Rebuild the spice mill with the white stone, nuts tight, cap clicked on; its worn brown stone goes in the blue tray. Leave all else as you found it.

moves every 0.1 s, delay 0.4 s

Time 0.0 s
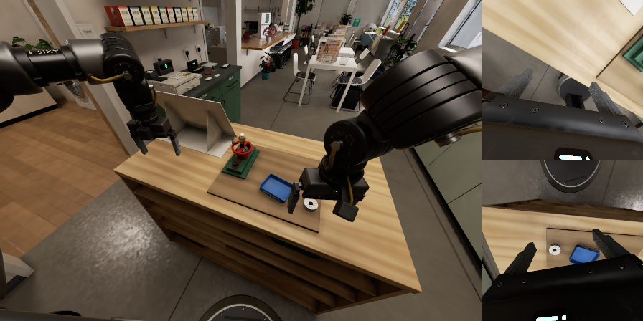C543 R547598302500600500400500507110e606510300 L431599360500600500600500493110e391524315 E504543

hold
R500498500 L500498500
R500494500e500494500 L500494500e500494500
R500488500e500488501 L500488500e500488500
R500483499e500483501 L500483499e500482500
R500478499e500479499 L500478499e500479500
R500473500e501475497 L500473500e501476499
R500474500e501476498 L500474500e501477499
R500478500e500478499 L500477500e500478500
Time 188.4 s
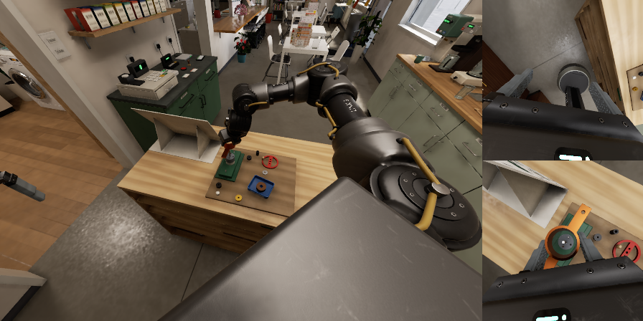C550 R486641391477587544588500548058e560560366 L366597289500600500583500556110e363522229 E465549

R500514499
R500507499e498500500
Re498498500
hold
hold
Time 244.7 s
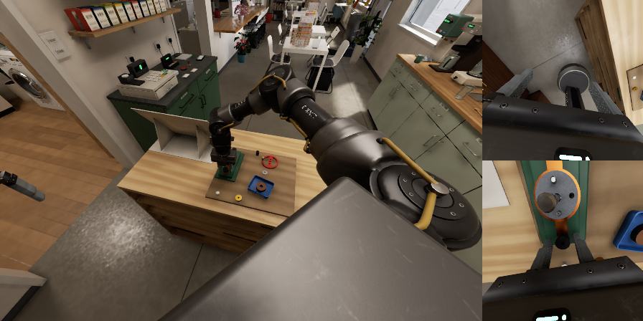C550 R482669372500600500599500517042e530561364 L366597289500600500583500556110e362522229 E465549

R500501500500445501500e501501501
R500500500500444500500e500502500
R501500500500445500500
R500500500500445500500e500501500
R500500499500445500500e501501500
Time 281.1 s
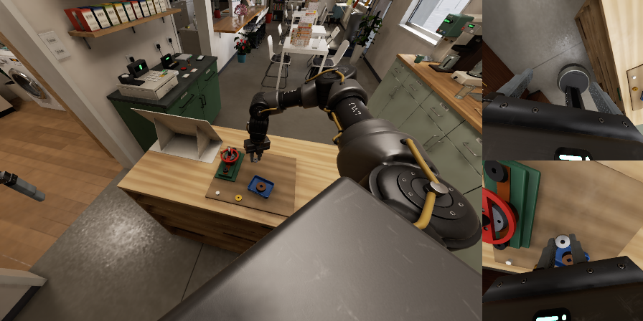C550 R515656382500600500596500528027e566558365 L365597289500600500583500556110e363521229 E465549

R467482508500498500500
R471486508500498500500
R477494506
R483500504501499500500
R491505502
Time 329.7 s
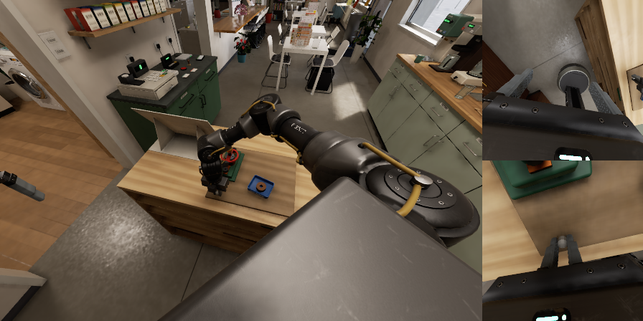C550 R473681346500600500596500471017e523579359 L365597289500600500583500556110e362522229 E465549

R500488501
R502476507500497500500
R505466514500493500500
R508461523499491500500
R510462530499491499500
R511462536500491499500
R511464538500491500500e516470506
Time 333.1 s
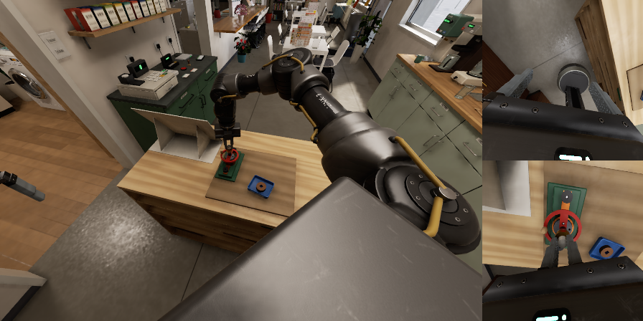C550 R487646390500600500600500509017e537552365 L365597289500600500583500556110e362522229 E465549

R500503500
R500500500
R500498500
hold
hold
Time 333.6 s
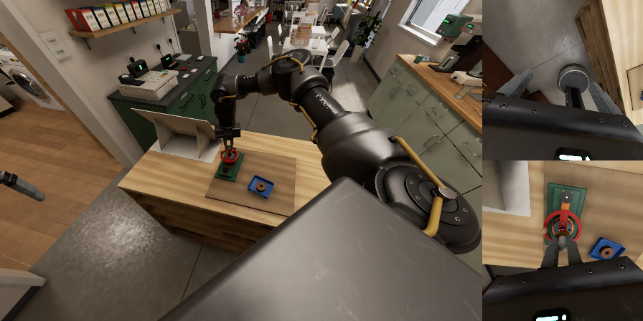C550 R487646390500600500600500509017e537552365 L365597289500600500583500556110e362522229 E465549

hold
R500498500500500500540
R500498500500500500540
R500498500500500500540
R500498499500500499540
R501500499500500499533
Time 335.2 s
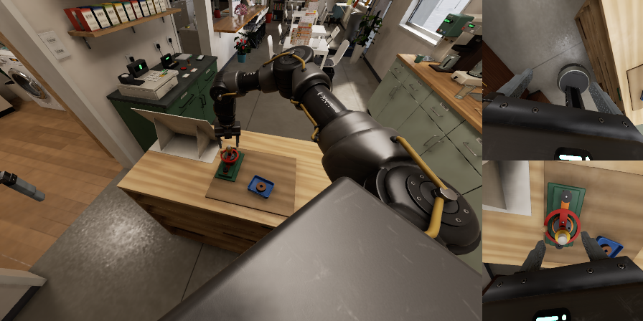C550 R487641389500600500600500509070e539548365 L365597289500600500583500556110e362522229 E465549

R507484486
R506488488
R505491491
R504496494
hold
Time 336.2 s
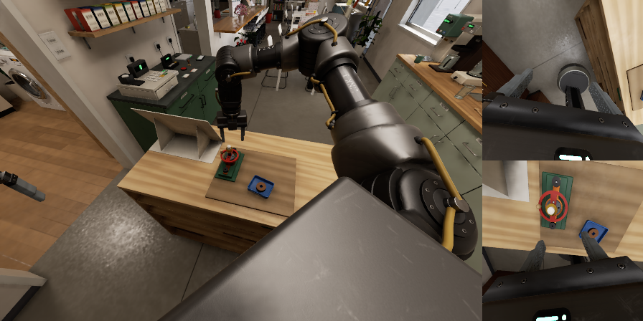C550 R493623379500600500600500509070e548535363 L365597289500600500583500556110e362522229 E465549

hold
hold
hold
hold
hold
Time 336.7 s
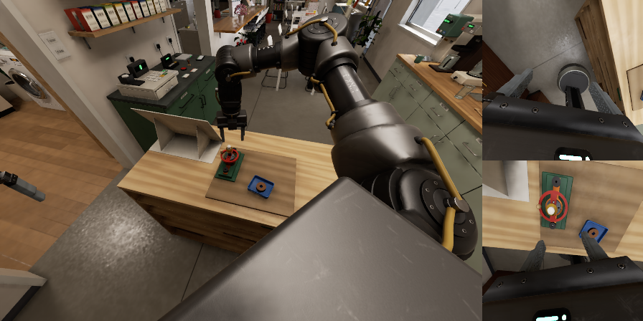C550 R493623379500600500600500509070e548535363 L365597289500600500583500556110e362522229 E465549

hold
hold
hold
hold
hold
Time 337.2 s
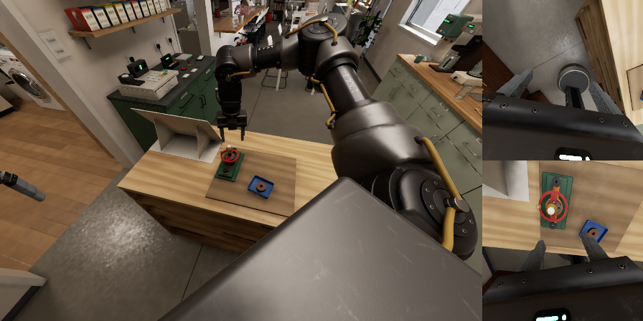C550 R493623379500600500600500509070e548535363 L365597289500600500583500556110e362522229 E465549

hold
hold
hold
hold
hold
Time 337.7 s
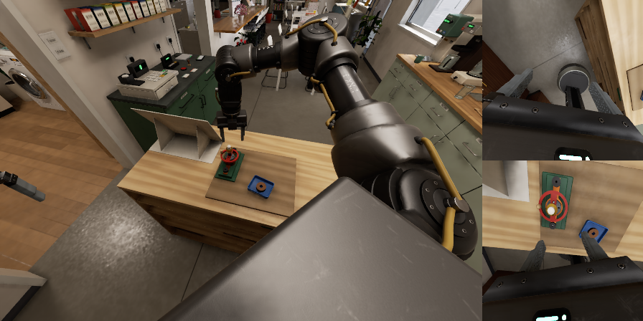C550 R493623379500600500600500509070e548535363 L365597289500600500583500556110e362522229 E465549

done
